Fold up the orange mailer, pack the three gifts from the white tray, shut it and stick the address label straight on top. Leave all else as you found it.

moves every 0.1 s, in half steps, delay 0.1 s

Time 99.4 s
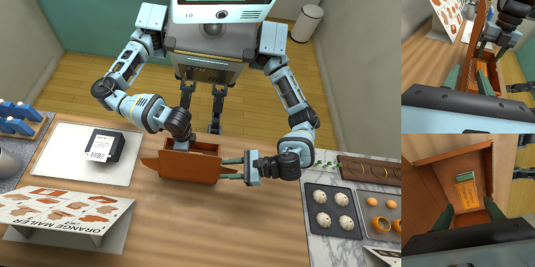C560 R504698346519598498510501600069e432663384 L534681320412547509510498599040e625680376

R395486513499500470500
R397488511500500472500
R397488511499500473500
R397488508498500472500
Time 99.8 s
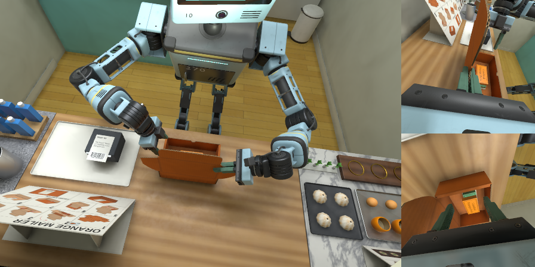C560 R480695348540592496510500600069e407667400 L530681321413547510510499599003e621680374

R400486503498500469471
R421482473498502460500 L500500500
R449478436496502453500
R473476409495500449500
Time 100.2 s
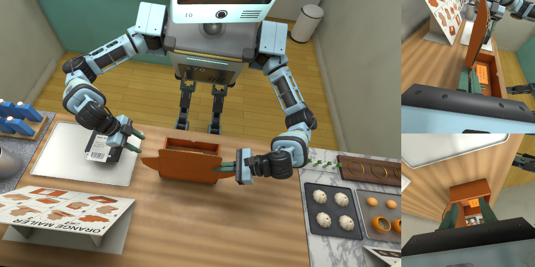C560 R461691345563577494510500599041e395670416 L530681321413547510510499599003e622680374

R490476398496500448500
R503482400498502460500
R514488405498502475500
R518492427499500484500
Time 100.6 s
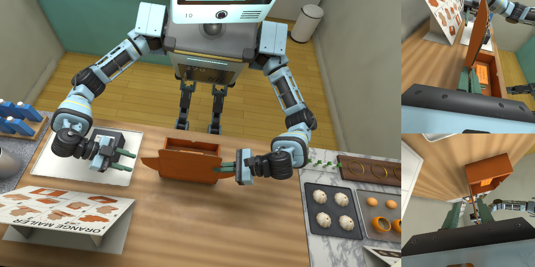C560 R459687323585551492510498599040e404675405 L530681321413547510510498599003e621680374

R513498462499500493500
hold
hold
hold
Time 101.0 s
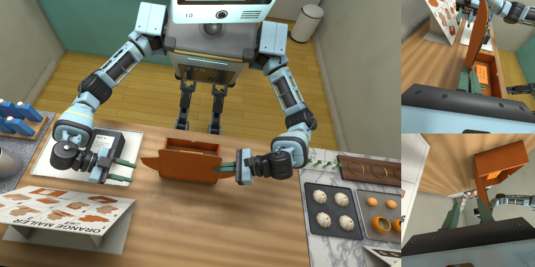C560 R461686316588546492510499599040e413674397 L530681321413547510510499599003e621680374

hold
hold
L503500500
hold
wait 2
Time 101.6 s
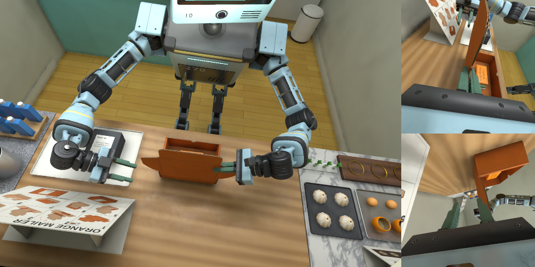C560 R461686316588547492510499599040e413674397 L530681321413547510510499599003e622680374

R530500502
R556500506
R553500529
R536498551
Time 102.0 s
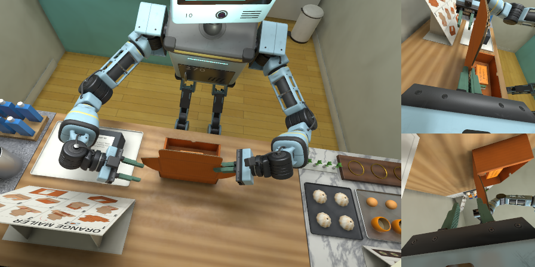C560 R469686318588547492510499599040e413675397 L530681321412547510510499599003e622680374

R533498560e461514540
R543498553e471506531
R560498531e496508510
R572500508
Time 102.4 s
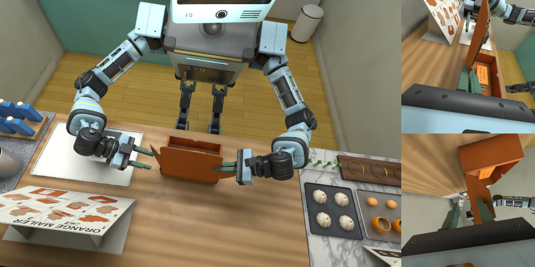C560 R476686329588547491510499599040e406678405 L531681321413548511512498599003e621679374

R574500495 L496500499
R569500491500500500480
R545498489
R517498486499500499461
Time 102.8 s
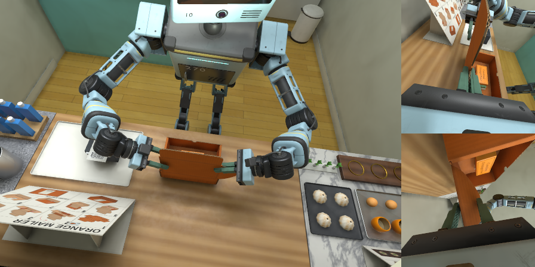C560 R491686328588547492510499600032e411680401 L531681321413548510510498599003e622679374

R503500489
R501500496
R501500496 L497500500499498501500
R501500496
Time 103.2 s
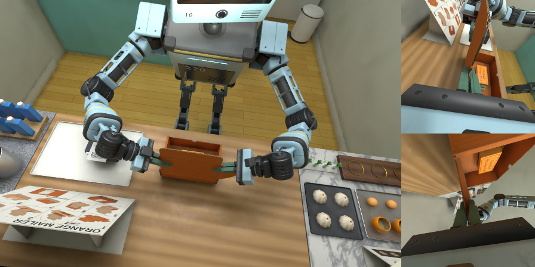C560 R492686326588547492510499600007e413680400 L530681321413547510511498599003e621679374

hold
hold
L497500500499500501538
hold
hold
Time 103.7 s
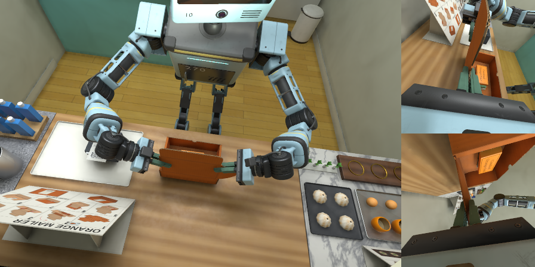C560 R492686326588547492509499600007e413680399 L530681321413547510511498599005e622679374

hold
hold
hold
L507500499
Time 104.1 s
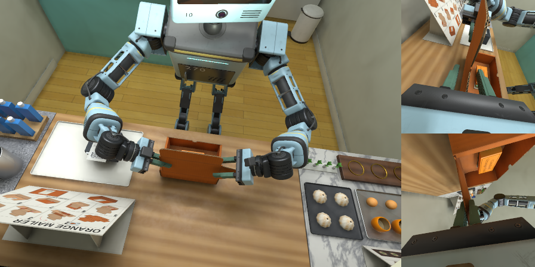C560 R492686326588547492510499600007e413680399 L530681321412547510510499599041e622680374

L545500492
L586500486
L605502482501502501500
L598502477
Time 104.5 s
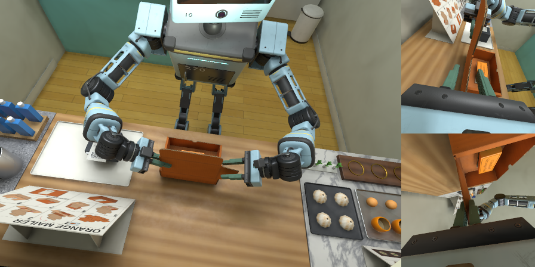C560 R492686326588547492510499600007e413680399 L540681319412547509510499599041e626679377

L557504453501502510500
L517506428504502518500
L475508449503502514500
L445504489500500506500
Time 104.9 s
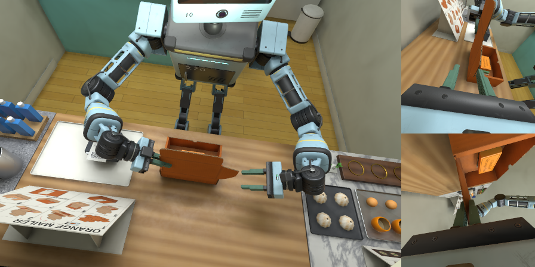C560 R492686326588547492510499600007e413680399 L554682310409540512512498599041e624678375

L449502528
L470500555
L481500563
L474500565
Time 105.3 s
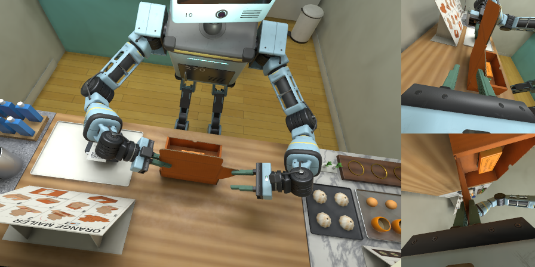C560 R492686326588547492509499600007e413680399 L545682313408538511512499599040e624681376

L454502550
L439502529
L429502516
L426500510500500500479
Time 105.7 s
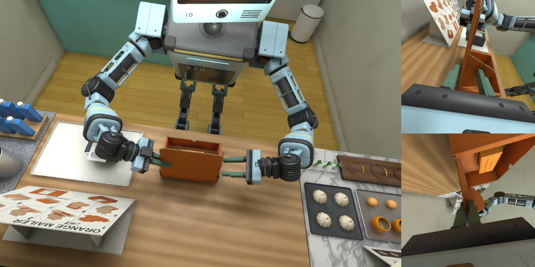C560 R492686326588547493509499600007e413680399 L536682323408538511512499599041e626685379

L448500501
L475500491500500500462
L489500491
L494500497
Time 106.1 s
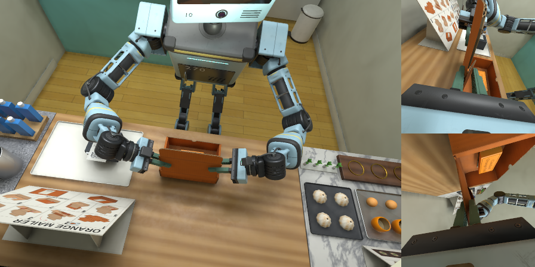C560 R492686327588547493508499600007e413680399 L526682323408538511511498599010e620685376

L496500499
L496500499
L496500499
hold
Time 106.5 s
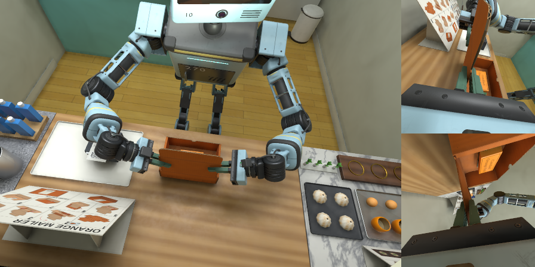C560 R491686326588547493509499600007e413680399 L525682323408538512512498599007e619685375

hold
R504500499500502500533
hold
hold
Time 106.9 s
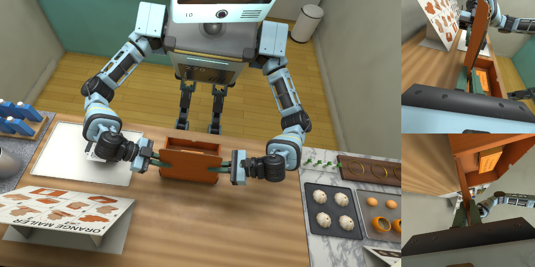C560 R492686326588547492509499600017e413680399 L525682323408538512512498599007e619685375

hold
R490498501
R457494508
R425488515500502500500
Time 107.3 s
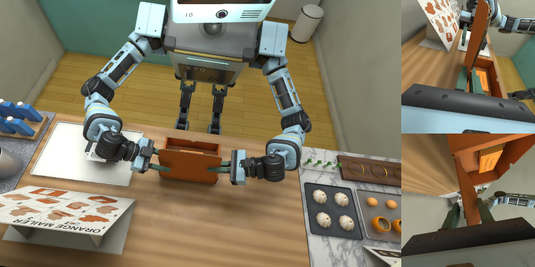C560 R491686326588547492510499600040e413680399 L525682323408538512512498599007e619685375

R413486517500504500500
R426480522503502506460 L500500506496500501500
R456462529505500526500 L501502518480500503500
R481444535504500544500 L505504531466500505500
